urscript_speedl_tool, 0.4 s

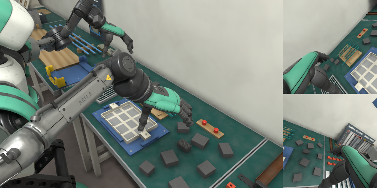R 49 395 430, 3 100 7, 96 -5 27, 96, tips 15 -12 123, 21 106 124, 4 106 125, -13 107 122, -28 104 102. L -105 393 850, 0 100 0, -92 0 -40, 96, tips 15 12 123, 21 -106 124, 4 -106 125, -13 -107 122, -28 -104 102. Base. Camera 670, -1 58 82, 100 2 0

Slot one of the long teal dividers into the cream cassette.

speedl(in_tool([-0.105, 0.043, 0.054, -0.01, 0.14, 0.15]), a=5) # right
rq_move(0) # right
set_thumb([0.000, 0.000, 0.000]) # right
set_index([0.000, 0.000, 0.000]) # right
set_middle([0.000, 0.000, 0.000]) # right
set_ring([0.000, 0.000, 0.000]) # right
set_little([0.000, 0.000, 0.000]) # right
speedl(in_tool([0.000, 0.000, 0.000, 0.00, 0.00, 0.00]), a=5) # left
rq_move(0) # left
set_thumb([0.000, 0.000, 0.000]) # left
set_index([0.000, 0.000, 0.000]) # left
set_middle([0.000, 0.000, 0.000]) # left
set_ring([0.000, 0.000, 0.000]) # left
set_little([0.000, 0.000, 0.000]) # left
set_base([0.000, 0.000, 0.000])
